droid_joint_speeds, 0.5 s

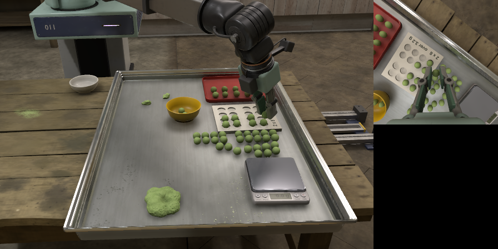R joints -37 88 174 173 21 -89 -92, 643 551 69, -22 28 -93, 79 62 1, 17. Torso joints 253. Camera 1375 340 494, -85 3 -53, 4 100 -2

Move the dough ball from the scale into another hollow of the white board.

[-0.06, -0.03, -0.014, -0.014, -0.01, -0.02, -0.14, 0.85, 0.000]
